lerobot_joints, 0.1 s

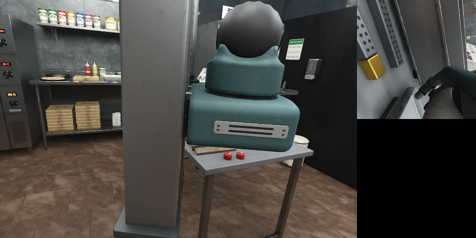R joints -79 81 62 -11 -48, 216 723 837, 50 24 -83, -43 90 0, 42, tips 15 8 124, 15 86 125, 7 43 74. Torso joints 774. Base. Camera -39 -394 1205, -5 96 -29, 100 7 6
{"j1.pos": -79.0, "j2.pos": 80.7, "j3.pos": 61.6, "j4.pos": -10.7, "j5.pos": -48.0, "grip.pos": 43, "thumb_x.pos": 15.1, "thumb_y.pos": 8.0, "thumb_z.pos": 124.3, "index_x.pos": 15.2, "index_y.pos": 85.7, "index_z.pos": 125.4, "middle_x.pos": 6.6, "middle_y.pos": 43.3, "middle_z.pos": 74.5, "t1.pos": 774.2, "forward.pos": 0.0, "left.pos": 0.0, "turn_left.pos": 0.0}

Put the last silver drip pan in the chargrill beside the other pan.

{"j1.pos": -79.0, "j2.pos": 84.6, "j3.pos": 57.5, "j4.pos": -10.7, "j5.pos": -48.0, "grip.pos": 43, "thumb_x.pos": 15.0, "thumb_y.pos": 7.8, "thumb_z.pos": 124.3, "index_x.pos": 15.3, "index_y.pos": 85.4, "index_z.pos": 125.4, "middle_x.pos": 6.6, "middle_y.pos": 43.4, "middle_z.pos": 73.7, "t1.pos": 774.2, "forward.pos": 0.0, "left.pos": 0.0, "turn_left.pos": 0.0}
